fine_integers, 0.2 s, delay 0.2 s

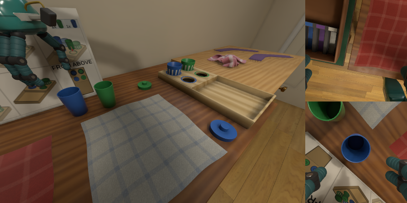R 557 -60 148, 0 1 -100, -64 76 1, 86, tips 0 -52 146, 12 51 147, -12 51 147. L 338 361 218, 0 0 -100, 0 -100 0, 126, tips 0 75 145, 12 -74 147, -12 -74 147. Base. Head -45 38. Camera 168 -61 260, 56 -56 -62, -71 -71 0
55695,-6039,14771,-10765,29482,112,8649,0,-5229,14552,1151,5123,14659,-1151,5137,14655,33771,36076,21783,31404,-2,23,12610,0,7514,14545,1152,-7402,14656,-1151,-7402,14656,0,0,0,-7858,6649

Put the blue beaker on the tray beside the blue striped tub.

55336,-6480,13754,-10732,29417,103,8249,0,-4929,14552,1152,4823,14659,-1152,4837,14655,33730,36106,21776,31398,1,25,12610,0,7514,14545,1151,-7402,14656,-1151,-7402,14656,6,3,1,-7854,6648
